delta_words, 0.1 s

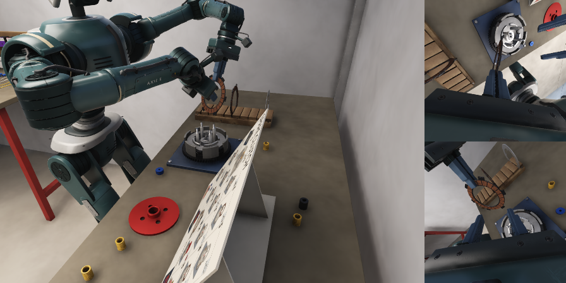R -27 311 807, 23 63 74, 73 39 -57, 51. L 8 309 937, -27 92 -28, -76 -39 -53, 3. Base. Camera 531, -2 52 85, 100 3 0

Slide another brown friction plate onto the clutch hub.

R tipaway 0 L left 8 up 11 near 33 tipnear 5 ccw 16 tipleft 6 close 3 B500500500
